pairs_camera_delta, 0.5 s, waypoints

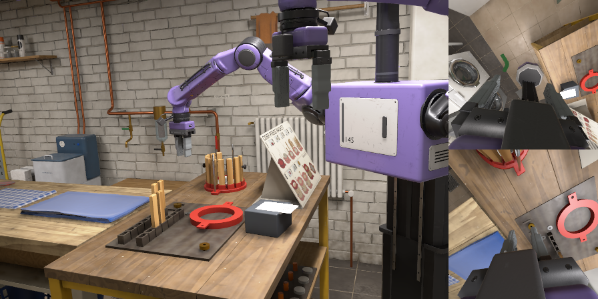R -154 13 1548, 6 98 19, 75 8 -65, 32. L 135 -85 718, 6 98 19, -49 -13 86, 94. Base. Camera 494, -6 -98 -19

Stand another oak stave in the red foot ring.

R: position x=-70 y=+65 z=-148 rotation rx=-1.4 ry=-18.2 rz=-3.2 | L: position x=+0 y=+0 z=+0 | base forward=+0 left=+0 turn_left=+0.0
